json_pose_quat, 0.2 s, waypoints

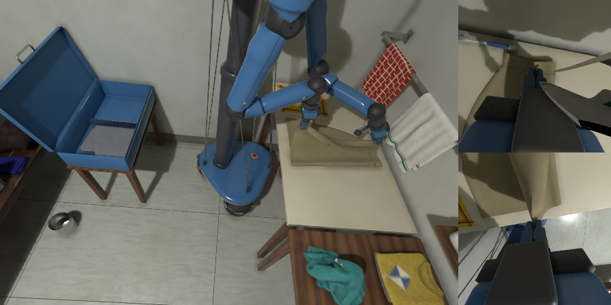R 278 -101 469, 13 5 -99, 38 -93 0, 7. L 654 71 401, 55 22 -81, 38 -93 0, 6. Base. Camera 193 -918 1215, -17 56 -81, 90 42 10
{"right": {"position": [0.278, -0.101, 0.469], "rotation": [0.011, -0.979, -0.192, -0.069], "gripper": 0.007}, "left": {"position": [0.654, 0.071, 0.401], "rotation": [0.058, -0.933, -0.184, -0.305], "gripper": 0.006}, "base": [0.000, 0.000, 0.000]}

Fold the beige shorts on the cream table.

{"right": {"position": [0.277, -0.097, 0.466], "rotation": [0.014, -0.979, -0.192, -0.067]}, "left": {"position": [0.654, 0.072, 0.399], "rotation": [0.059, -0.933, -0.183, -0.303]}}
